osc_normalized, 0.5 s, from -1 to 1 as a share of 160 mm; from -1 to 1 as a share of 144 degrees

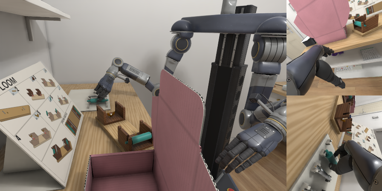R 483 -435 36, 53 -32 -79, 52 86 0, 8, tips 15 31 124, 16 64 125, 7 43 65, -10 41 58, -21 41 53. L 442 257 48, 18 -31 -93, -95 20 -25, 96, tips 15 12 123, 21 -106 124, 4 -106 125, -13 -107 122, -28 -104 102. Base. Camera 926 368 391, -66 -67 -34, -72 69 3

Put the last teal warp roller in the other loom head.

[0.173, 0.481, 0.284, 0.029, -0.013, 0.045, 1.00, 0.000, 0.000, 0.000, 0.000, 0.000, 0.000, 0.000, 0.011, -0.015, -0.006, 0.005, -0.002, -0.003, 0.008, -0.012, 0.000, 0.000, 0.000, 0.000, 0.000, 0.000, -1.00, 0.000, 0.000, 0.000, 0.000, 0.000, 0.000, 0.000, 0.000, 0.000, 0.000, 0.000, 0.000, 0.000, 0.000, 0.000, 0.000, 0.000, 0.000]
